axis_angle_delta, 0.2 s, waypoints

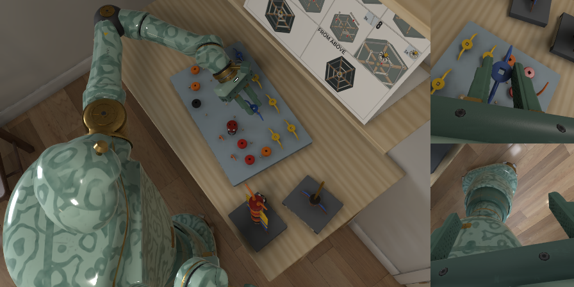R 281 -159 293, 0 0 -100, 0 -100 0, 110. L 433 329 193, 48 -51 -71, -73 -68 0, 25. Base. Camera 380 -198 1187, -6 40 -92, 99 -10 -11

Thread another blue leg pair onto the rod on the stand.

right position: 0.0 0.0 0.0
left position: 1.8 -5.1 3.0; rotation: -0.15 -0.02 0.99 3.8; gripper: 1.5
base: 0.0 0.0 0.0
